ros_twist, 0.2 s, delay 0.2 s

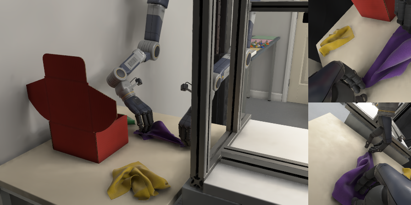R 478 -77 18, 1 6 -100, 14 99 6, 13, tips 15 33 124, 21 61 125, 4 62 126, -13 61 122, -28 63 109. L 496 130 17, -8 2 -100, -96 25 8, 8, tips 15 -36 124, 21 -59 126, 4 -58 125, -13 -59 122, -28 -61 109. Base. Camera 1452 559 549, -81 -49 -34, -51 86 -3

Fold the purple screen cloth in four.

right_twist: {linear: {x: 0.000, y: 0.000, z: 0.000}, angular: {x: 0.00, y: 0.00, z: 0.00}}
right_gripper: {position: 0.010}
right_thumb: {thumb_x: 0.000, thumb_y: 0.000, thumb_z: 0.000}
right_index: {index_x: 0.005, index_y: -0.005, index_z: 0.000}
right_middle: {middle_x: 0.000, middle_y: 0.000, middle_z: 0.000}
right_ring: {ring_x: 0.000, ring_y: 0.000, ring_z: 0.000}
right_little: {little_x: 0.000, little_y: 0.000, little_z: 0.000}
left_twist: {linear: {x: -0.042, y: -0.033, z: 0.046}, angular: {x: 0.01, y: -0.06, z: 0.00}}
left_gripper: {position: 0.008}
left_thumb: {thumb_x: 0.000, thumb_y: 0.000, thumb_z: 0.000}
left_index: {index_x: -0.003, index_y: 0.007, index_z: -0.005}
left_middle: {middle_x: 0.000, middle_y: 0.000, middle_z: 0.000}
left_ring: {ring_x: 0.000, ring_y: 0.000, ring_z: 0.000}
left_little: {little_x: 0.000, little_y: 0.000, little_z: 0.000}
cmd_vel: {linear: {x: 0.000, y: 0.000}, angular: {z: 0.00}}
